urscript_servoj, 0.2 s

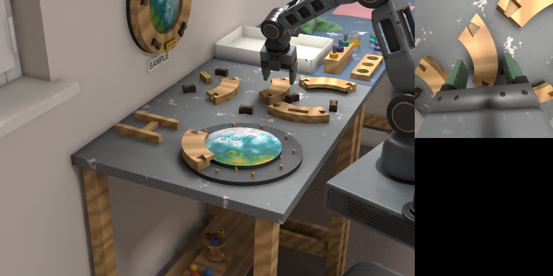R joints 1 20 104 -23 51 84, 523 -66 62, 11 -31 -95, -95 -33 0, 71. Torso joints 374. Base. Camera -475 1318 749, 60 -64 -47, -73 -68 -1
servoj([0.0200, 0.3561, 1.8089, -0.3991, 0.8955, 1.4574])
rq_move(64)
set_torso([0.374])
set_base([0.000, 0.000, 0.0000])

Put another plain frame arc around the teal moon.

servoj([0.0184, 0.3673, 1.8143, -0.4057, 0.8814, 1.4691])
set_base([0.000, 0.000, 0.0005])
